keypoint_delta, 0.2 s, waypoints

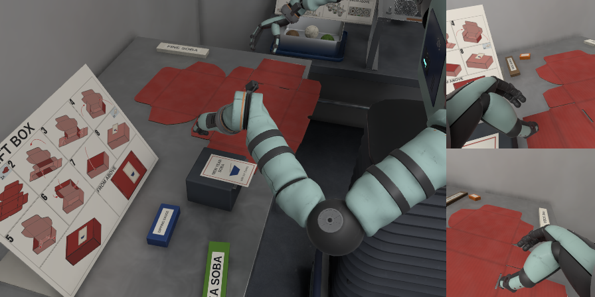R 119 644 1193, -24 82 -52, -86 7 50, 58, tips 13 4 105, 18 75 106, 3 76 105. L -25 646 793, 15 83 54, 98 -7 -17, 37, tips 13 -14 105, 18 -64 106, 4 -64 105. Base. Camera 1556, -1 67 75, 100 1 0

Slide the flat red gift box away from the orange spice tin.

R511520539483501509513499495t500508499i500497500m500496500 L499520548492500507492500501t500499499i500501500m500501500 B501500500
